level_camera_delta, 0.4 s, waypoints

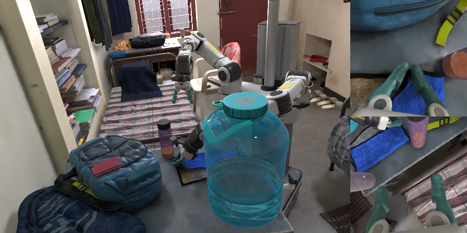R -19 512 1163, -12 85 -51, -97 0 24, 72. L -71 680 909, -68 73 2, 1 -1 100, 2. Camera 717, -5 45 89, 99 11 0

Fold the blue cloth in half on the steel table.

R500500500 L516438509499493500498
